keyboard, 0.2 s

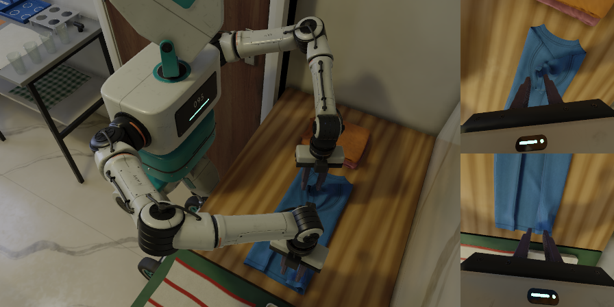R 157 952 388, 0 100 0, 87 0 -49, 30. L 247 947 665, 0 100 0, 100 0 -3, 34. Base. Camera 1013, 0 77 64, 100 1 0

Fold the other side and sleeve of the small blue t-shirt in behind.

R> d2 f5 s1 L> d1 f5 w4 e3
